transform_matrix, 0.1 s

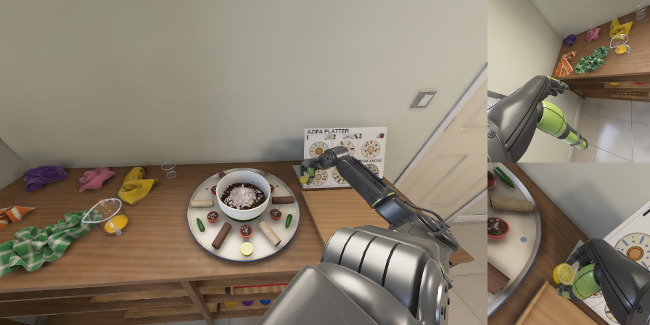R 338 -651 85, -1 0 -100, 89 -45 -1, 25, tips 15 17 124, 14 71 125, 6 44 64, -10 42 57, -22 41 52. L 290 439 469, 0 0 -100, -100 0 0, 96, tips 15 12 123, 21 -106 124, 4 -106 125, -13 -107 122, -28 -104 102. Base. Head -40 37. Camera 86 -56 615, 61 -51 -60, -64 -77 0
right matrix: 0.451 0.892 -0.008 0.338 0.893 -0.451 -0.003 -0.651 -0.006 -0.006 -1.000 0.085; gripper: 0.025; thumb: 0.015 0.017 0.124; index: 0.014 0.071 0.125; middle: 0.006 0.044 0.064; ring: -0.010 0.042 0.057; little: -0.022 0.041 0.052
left matrix: 0.000 -1.000 0.001 0.290 -1.000 0.000 0.000 0.439 0.000 -0.001 -1.000 0.469; gripper: 0.096; thumb: 0.015 0.012 0.123; index: 0.021 -0.106 0.124; middle: 0.004 -0.106 0.125; ring: -0.013 -0.107 0.122; little: -0.028 -0.104 0.102
base: 0.000 0.000 0.000
head: -0.697 0.649

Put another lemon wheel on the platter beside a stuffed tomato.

right matrix: 0.420 0.908 -0.002 0.380 0.908 -0.420 0.004 -0.616 0.003 -0.003 -1.000 0.079; gripper: 0.010; thumb: 0.015 0.025 0.123; index: 0.015 0.064 0.124; ring: -0.011 0.042 0.057; little: -0.021 0.041 0.053
left matrix: 0.000 -1.000 0.000 0.290 -1.000 0.000 -0.001 0.439 0.001 0.000 -1.000 0.469
